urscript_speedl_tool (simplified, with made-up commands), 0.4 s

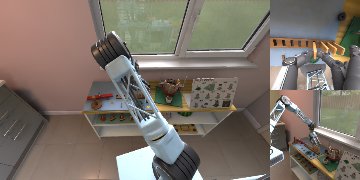R 21 776 755, 16 99 1, 98 -16 6, 4, tips 0 -16 175, 30 113 166, 0 12 177, -30 113 167. Camera 918, 0 72 69, 100 0 0

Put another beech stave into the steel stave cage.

speedl(in_tool([0.034, 0.068, -0.168, 0.00, 0.00, 0.06]), a=5)
rq_move(255)
set_thumb([0.000, 0.000, 0.000])
set_index([0.000, -0.025, 0.015])
set_middle([0.000, 0.000, 0.000])
set_ring([0.000, -0.004, 0.003])
